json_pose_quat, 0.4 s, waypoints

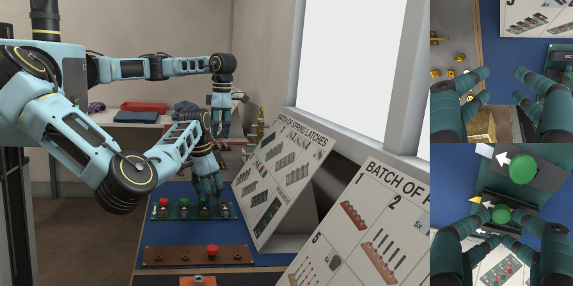R 463 -7 49, 23 8 -97, -35 93 0, 23, tips 19 -19 131, 19 20 131, -19 7 127, -19 -8 127. L 506 197 189, 0 -1 -100, 0 -100 1, 30, tips 19 23 131, 19 -23 131, -19 -23 131, -19 23 131. Base. Camera 371 -888 419, 11 97 -24, 99 -10 4
{"right": {"position": [0.463, -0.007, 0.049], "rotation": [0.119, -0.179, 0.976, 0.021], "gripper": 0.023, "thumb": [0.019, -0.019, 0.131], "index": [0.019, 0.020, 0.131], "middle": [-0.019, 0.007, 0.127], "ring": [-0.019, -0.008, 0.127]}, "left": {"position": [0.506, 0.197, 0.189], "rotation": [0.003, 1.000, 0.002, 0.001], "gripper": 0.030, "thumb": [0.019, 0.023, 0.131], "index": [0.019, -0.023, 0.131], "middle": [-0.019, -0.023, 0.131], "ring": [-0.019, 0.023, 0.131]}, "base": [0.000, 0.000, 0.000]}

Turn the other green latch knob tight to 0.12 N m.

{"right": {"position": [0.452, 0.003, 0.058], "rotation": [0.099, -0.588, 0.799, 0.073], "gripper": 0.029, "thumb": [0.019, -0.023, 0.131], "index": [0.019, 0.023, 0.131], "middle": [-0.019, 0.019, 0.130], "ring": [-0.019, -0.019, 0.130]}, "left": {"position": [0.507, 0.197, 0.189], "thumb": [0.019, 0.024, 0.131], "middle": [-0.019, -0.024, 0.131]}}
